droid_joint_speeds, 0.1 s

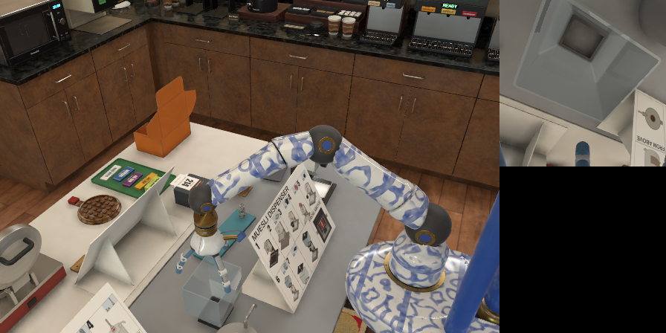R joints -2 52 40 74 -33 65 -46, 574 235 971, 0 1 -100, 0 100 1, 142, tips 0 -89 142, 78 45 142, -77 44 143. Torso joints 582. Base. Camera 99 916 1924, 36 -72 -59, -90 -44 -2

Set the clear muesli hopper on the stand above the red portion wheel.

[-0.05, 0.20, -0.11, 0.04, -0.09, -0.24, 0.04, 0.00, 0.000, 0.000, 0.000, 0.000, 0.000, 0.000, 0.000, 0.000, 0.000, 0.001, 0.000, 0.000, 0.00]
